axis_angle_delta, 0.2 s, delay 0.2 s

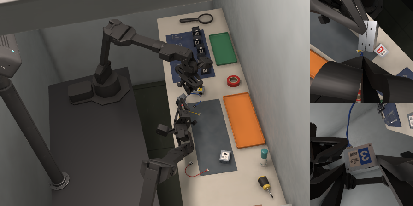R 360 148 141, 13 96 25, -18 27 -95, 49. L 410 175 166, -3 -1 -100, -34 94 0, 0. Camera 203 -1044 1449, 3 68 -73, 97 -19 -14

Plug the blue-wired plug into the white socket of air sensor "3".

right position: 0.0 0.0 0.0; rotation: -0.51 0.84 0.19 0.1; gripper: 3.9
left position: -0.3 -0.1 0.0; rotation: 0.43 0.72 -0.54 0.5
